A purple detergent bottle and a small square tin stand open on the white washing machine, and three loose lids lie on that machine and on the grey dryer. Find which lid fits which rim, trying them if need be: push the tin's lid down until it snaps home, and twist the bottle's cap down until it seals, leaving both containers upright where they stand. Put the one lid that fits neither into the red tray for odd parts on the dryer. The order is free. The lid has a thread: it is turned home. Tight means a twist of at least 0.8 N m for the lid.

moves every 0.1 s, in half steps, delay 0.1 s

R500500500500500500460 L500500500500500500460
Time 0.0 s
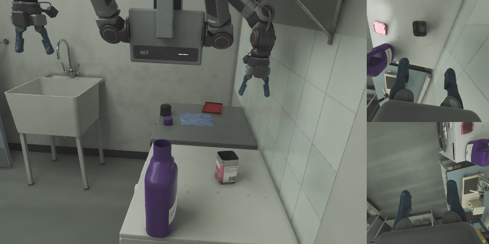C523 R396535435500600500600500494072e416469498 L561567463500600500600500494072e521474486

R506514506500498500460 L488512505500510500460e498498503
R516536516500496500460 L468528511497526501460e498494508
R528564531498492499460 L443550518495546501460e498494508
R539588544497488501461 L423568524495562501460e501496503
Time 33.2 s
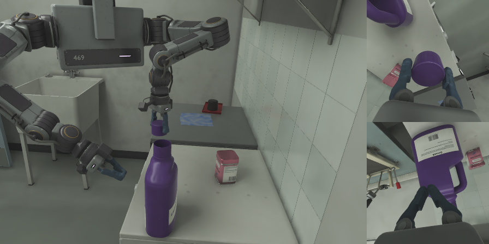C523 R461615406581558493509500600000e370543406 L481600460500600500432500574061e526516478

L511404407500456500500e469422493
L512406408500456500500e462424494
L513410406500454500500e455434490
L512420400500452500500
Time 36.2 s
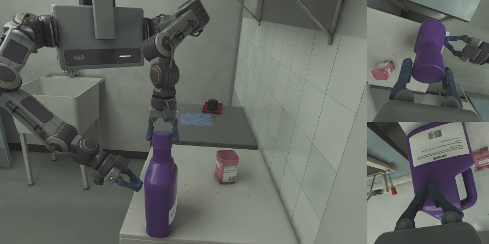C523 R473623405582557493509500600000e383550409 L487589414499600498400499506061e505507463

L500498504
L501498505510500499500
L500498504517500498500
L499498502522500499500
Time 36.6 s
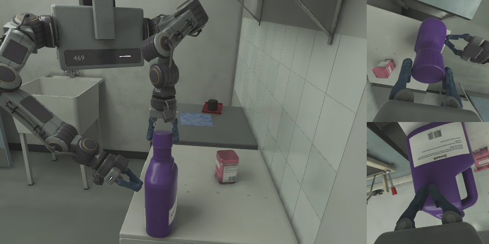C523 R472623405582557493509500600000e383550409 L487589415499600502400499506061e505507463

L499498502523500497500
L500500500524500495500
L499500497523500497500
L499504497520500498500
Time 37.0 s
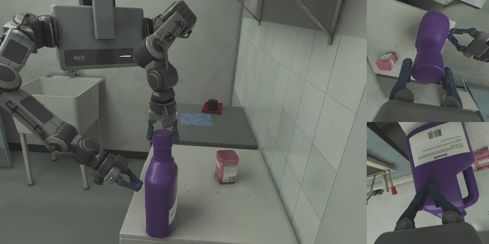C523 R472623405582557493509500600000e383550409 L487588416501599517400500506061e496509458

L499508497514500499500
L498512499
L499514502e494504499
L499510502
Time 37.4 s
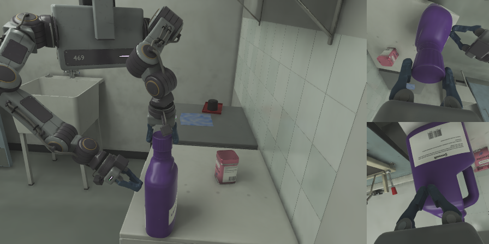C523 R472623405582557493509500600000e383550409 L487590415501597525400500506061e486513455

hold
L500502500500500500500
hold
hold
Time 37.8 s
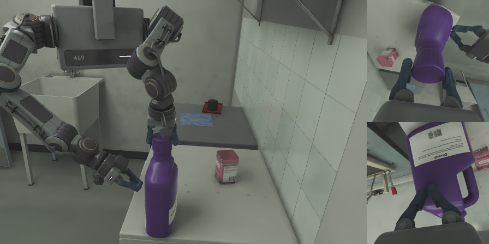C523 R472623405582557493509500600000e383550409 L487591415501597525400500506061e486513455

L500510500
L500518500
L500524500
L500524500500500500511
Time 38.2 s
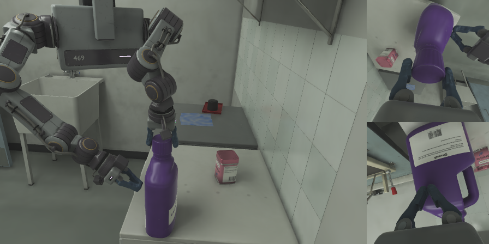C523 R472623405582557493509500600000e383550409 L487594415501597525400500506061e486515455

hold
L500508500
hold
hold
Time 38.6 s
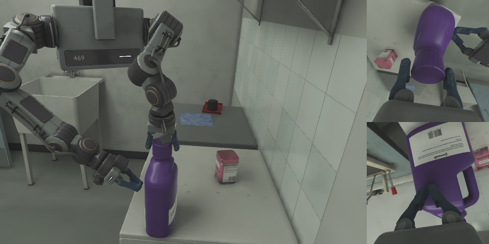C523 R472623405582557493509500600000e383550409 L487596415501597525400500506072e486516454

hold
L502500501498500499500
L501500498491496499500
L502500497481492501500
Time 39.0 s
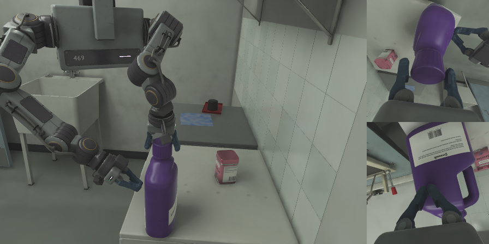C523 R472623405582557493509500600000e383550409 L487596415502597524400500506072e487516455

L501500494474488501500
L500498493471488502500
L497498494472488500500
L497498494475490499500
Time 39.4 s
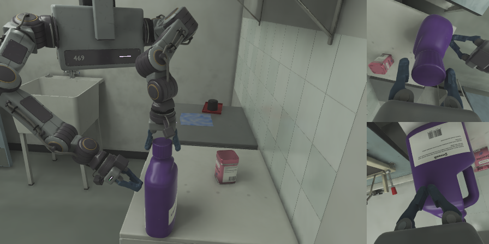C523 R472623405582557493509500600000e383550409 L487596415500600510400500500072e497513458

L498500496484494500500
L499500497
hold
hold
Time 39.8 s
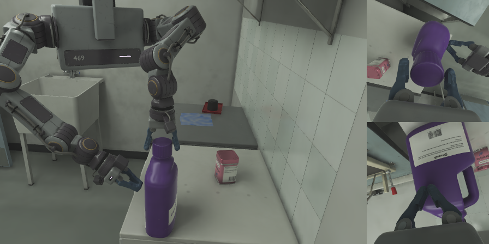C523 R472623405582557493509500600000e383550409 L487596414500600500400500496072e503512461

L502500501500500500460
L502500501500500500460
L500500500500500500460
L500500500500500500460
L498500499500500500490
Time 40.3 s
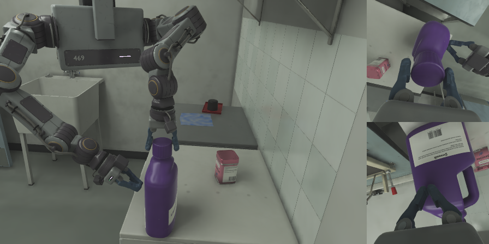C523 R472623405582557493509500600000e383550409 L487596414500600500400500496064e503512461

L500500500500500500490
L500500500500500500490
L500500500500500500490
L500502500
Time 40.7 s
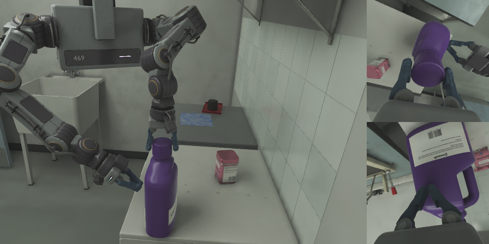C523 R472623405582557493509500600000e383550409 L487596414500600500400500496061e503512461

L500504500
L500506500500522500500
L500506500500562500500
L500506500500598500500
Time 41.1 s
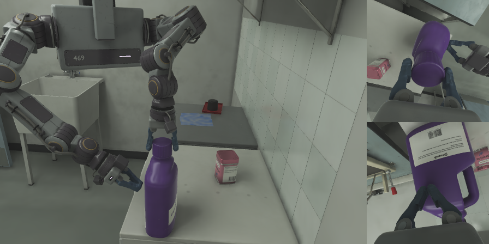C523 R472623405582557493509500600000e383550409 L487596414500600500400500503061e503511461

L498506499500618500500
L498506499500624500500
L498506499500624500500
L497506501500624500500
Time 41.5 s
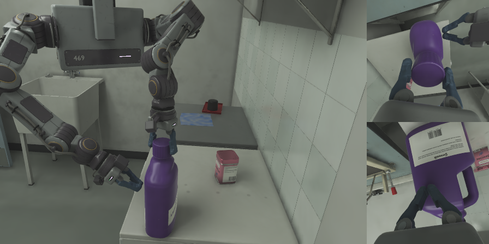C523 R473623405582557493509500600000e383550409 L487596414500600500420500560061e501508461

L498506503500624500500
L498506503502624501500
L500506504502624501500
L500506504500624500500
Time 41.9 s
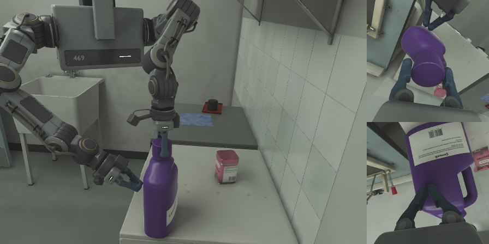C523 R472623404582557493509500600000e383550409 L487596413500600500484500599061e498504460

L500506504500622500500
L501506503500622500500
L501506503500624500500
L501506503500624500500
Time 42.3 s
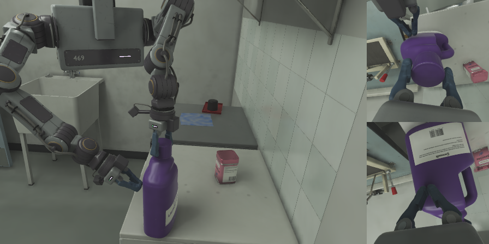C523 R472623405582557493509500600000e383550409 L487596414500600500556500583061e493500460

L501506503501624498500
L501506503501624498500
L502506501500624500500
L502506501500622500500
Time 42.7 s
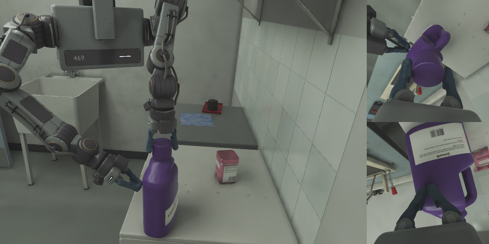C523 R472623405582557493509500600000e383550409 L487596414500600500598500521061e488498460

L501506503500622500500e481500496
L499506502500624500500e493504496
L499506502500624500500e501504498
L499506502500610500500
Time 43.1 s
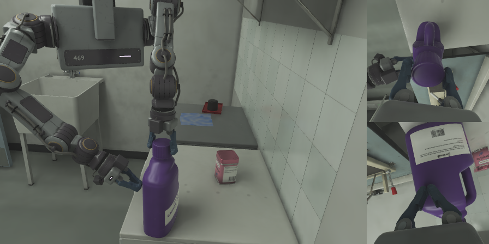C523 R472623405582557493509500600000e383550409 L487596414500600500580500440061e485498459

R503500499 L499508502500584500500e501506498
R504500500 L497508501500560500500e501506498
R507500500 L497508501500550500500e504506498
L497510501500546500500e500508496
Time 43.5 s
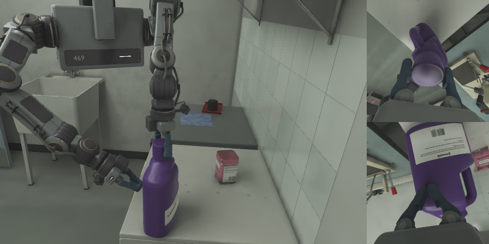C523 R473623405582557493509500600000e383550409 L487596414500600500541500409061e485498459

R504500500 L495510501500546500500e501506498
R507500500 L495510501500546500500e499506497
L494512503500548500500e499506497
R510500499 L493512505500542500500e499506497
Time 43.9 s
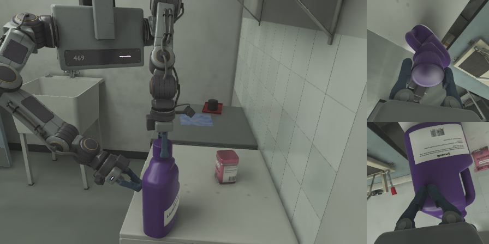C523 R473623405581558493509500600000e384550409 L487596413500600500516500401061e485498459

hold
hold
R511500497
hold
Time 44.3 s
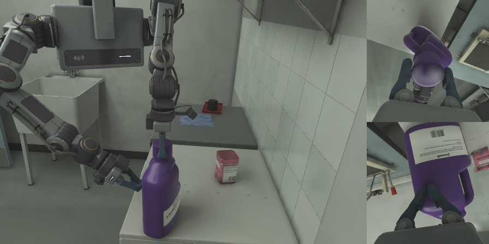C523 R473623405581558493509500600000e383550409 L487596413501600500505500400061e485498459

hold
R514500496 L491514507500524500500
R515500497 L490514506500534500500
R518500497 L490514506500532500500
R515500497 L489514507501522503500
hold
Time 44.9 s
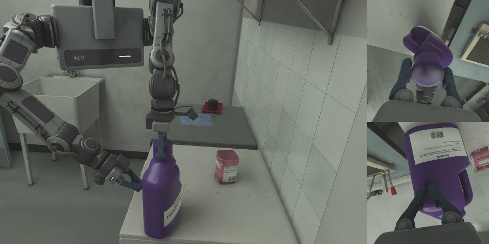C523 R473624405581558493509500600000e384550409 L487596413501600499494499400061e484498459

hold
L490518508503508502500
R506496497498500499534
R494486499 L497516505
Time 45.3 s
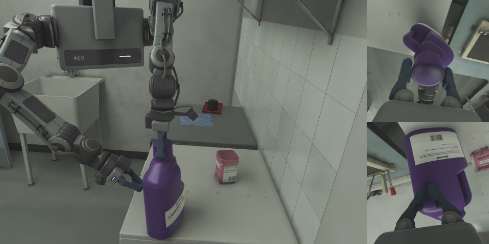C523 R474624405581558493509500600000e384550409 L487596413501600499492499400061e484498459

R476474502 L503516502503506502500
R460462509499502497500 L510514499503502502500
R455462522500506496500e443482490 L514512496503498499500
R476468541501516491500 L515512495501496498500
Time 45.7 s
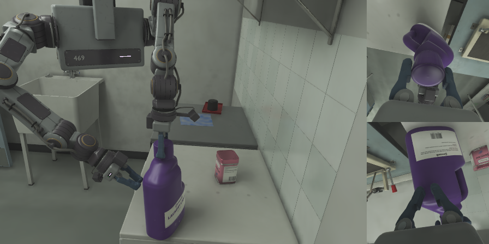C523 R470619405582557492510500600021e378547407 L488596412499600499490499401061e486499459

R503474558498526487500 L515510495501496498500
R526484571497534485500
R535488574496536484500
R538492573496538484500 L500508500
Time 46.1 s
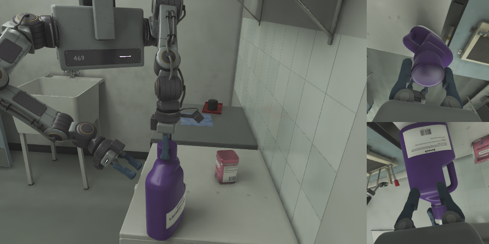C523 R471614415583550478526500597034e378553410 L491596411499600500491500400061e486500459

R538492573493538484500e563580558
R540494574493538484500e577580575
R540496570493536484500e587574588
R549502554492534486500e590560592
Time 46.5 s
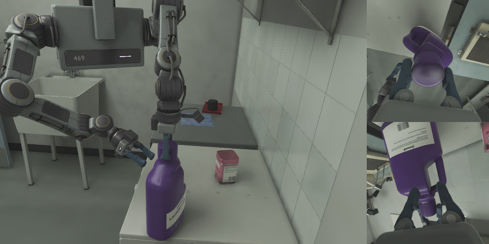C523 R477613427581542460544500590034e387564418 L491596411500600500491500400061e486500459

R559508534493528489500e582546590
R558512508495520493500
R547512491
R527510486
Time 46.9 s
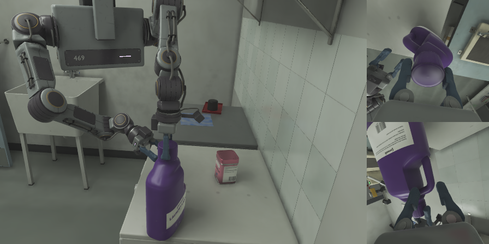C523 R488614434575535444560499580034e402573434 L491596411500600500491500400061e486500459

hold
hold
hold
R513506489
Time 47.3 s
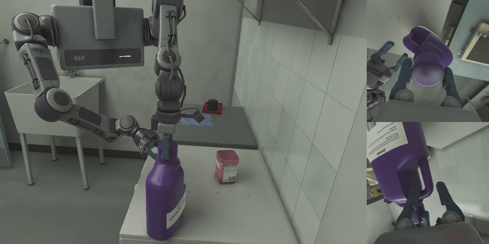C523 R490615432575534443561499579034e403573435 L491596411500600500491500400061e486500459

R527512478498498499500
R537516473
R538518471500498500500
R537518473
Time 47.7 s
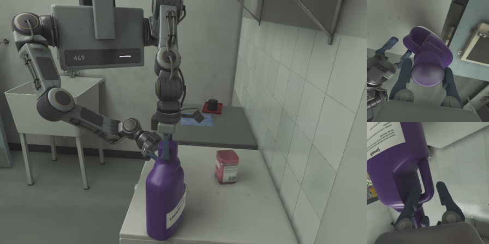C523 R494617429575533443560500580034e405573436 L491596411500600501492501400061e486500459

R533516475502498501500
R521512484
hold
hold
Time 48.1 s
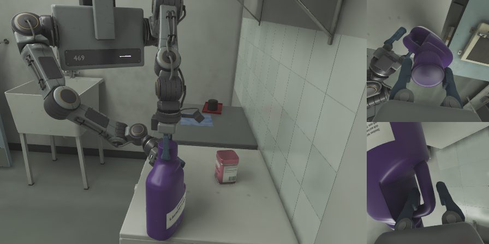C523 R500620425576534444560500580034e408572439 L491596411500600501492501400061e486500459

R500500500500498500466
hold
hold
hold
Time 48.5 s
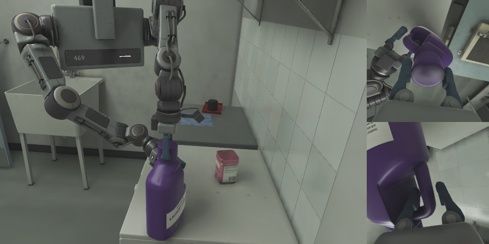C523 R501620424576534445559500581025e408572439 L491596411500600501492501400061e486500459

R497500501
hold
hold
hold
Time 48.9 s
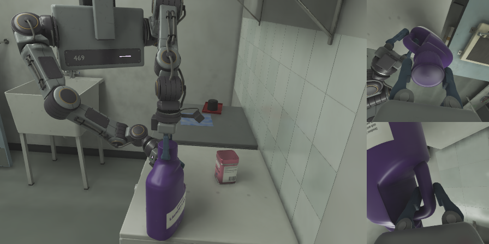C523 R500620424576534445559500581019e408572438 L491596411500600501492501400061e486500459

hold
R496500502 L498508499498504499500
R494500503 L501510498498506499500
R491500504 L501510498498510499500
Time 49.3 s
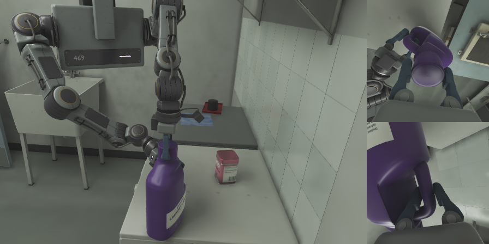C523 R500620424576534445559500581019e408572438 L491596411500600501491501400061e486500459

R489500507 L504510498498512499500
R486500508 L505510499498514499500
R485500510 L508512498498516499500
hold
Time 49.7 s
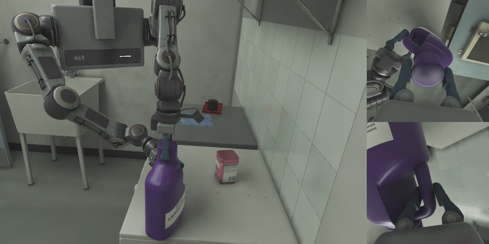C523 R500620424576534444559500581019e408572438 L491596411500600501490501401061e486500459

L505514499497512501500
R489502507502500501500
hold
L502514501
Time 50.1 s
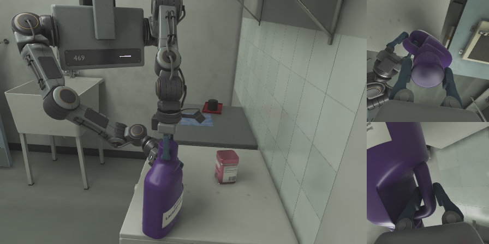C523 R500620424576534444559500581019e408572438 L492596411500600502487502401061e486500458

hold
R488502509 L502516501497516501500
R485502510 L502516501497524501500
hold
hold
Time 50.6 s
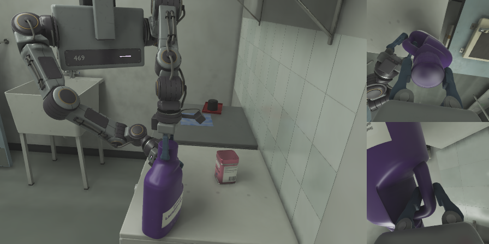C523 R500620424576534444560500580019e408572438 L491596411500600502482502402061e486500458

hold
hold
R487504511 L497516505e507504500
R484504511 L490514508496508500500
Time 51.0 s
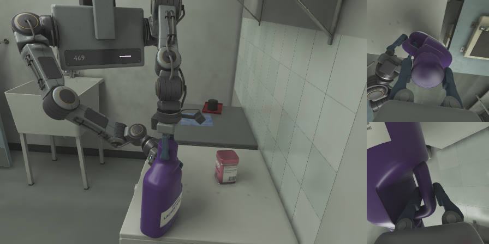C523 R499620424575534444560500580018e407572438 L491596411500600502480502402061e485500458

R484504511 L485512510497506501500
R484502511502500501500e488508497 L482510510497504501500
R484502511 L482508510498502503500
R487502511501500503515 L482508510498502503511
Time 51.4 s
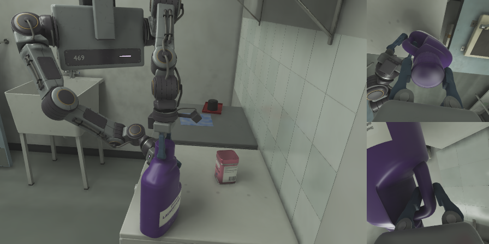C523 R498620425576533444560500580018e407572438 L489596412501600500480501402061e485499459

L487506506
L494506503
hold
hold
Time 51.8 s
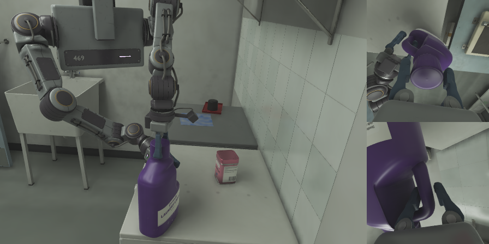C523 R496620427575534444559500580028e405573437 L487597413500600500480500402070e484498459

L500500500500500500500
R497500501 L500496500
R485494510 L500476500
R471486522500500500526 L500450500
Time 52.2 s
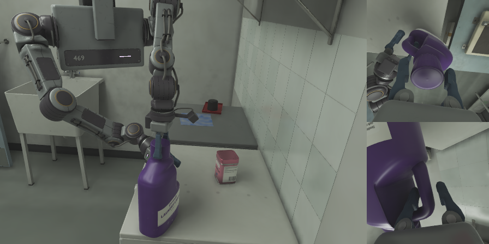C523 R496620427575534444560500580033e405573437 L487596413500600500480500402072e484497459

R455480534 L499422509
R443476541 L500408516
R435474548e482502492 L501414522
R434472549e488506500 L501432519502500501500
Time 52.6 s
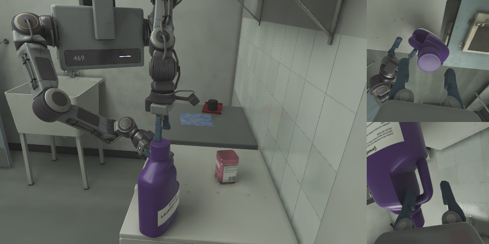C523 R486615434576535444559500581057e401573433 L487581416500600499480499402072e483486466

R442476543 L500460512
R457484530498502499500
R477490516
hold
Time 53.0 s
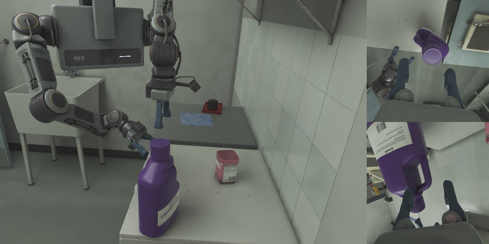C523 R478612440575535444559500580059e400573434 L487576417500600500480500402072e483483468

hold
hold
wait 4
R501500503
hold
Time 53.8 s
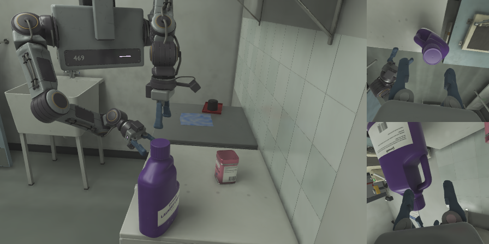C523 R477611440575534444560500580059e401574434 L487576417500600500480500402072e483483468

hold
hold
hold
hold
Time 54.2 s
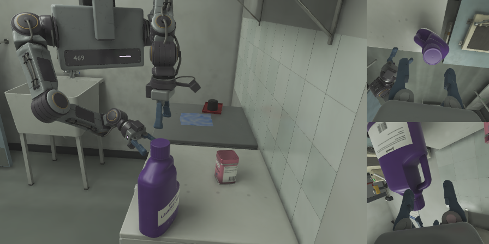C523 R478611441575534444560500580059e401574435 L487576417500600500480500402072e483483468

hold
hold
hold
hold
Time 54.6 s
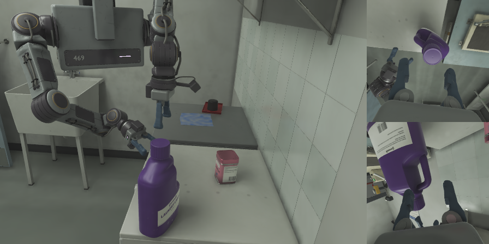C523 R478611441575534444560500580059e401574435 L487576417500600500480500402072e483483468

hold
hold
hold
hold
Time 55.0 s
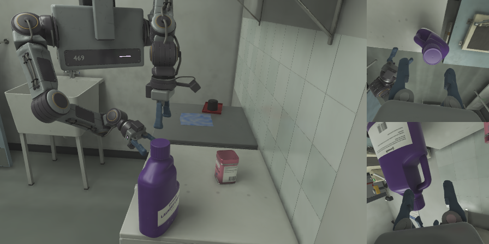C523 R478611441575534444560500580059e401574435 L487576417500600500480500402072e483483468

done
